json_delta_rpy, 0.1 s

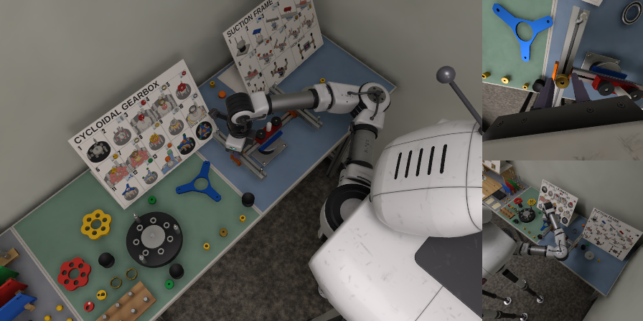R 624 -31 155, 0 -1 -100, 45 -89 1, 33. Base. Camera 218 385 1227, 31 -33 -89, -71 -71 1

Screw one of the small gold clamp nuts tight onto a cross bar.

{"arm": {"grip": 0.00}}
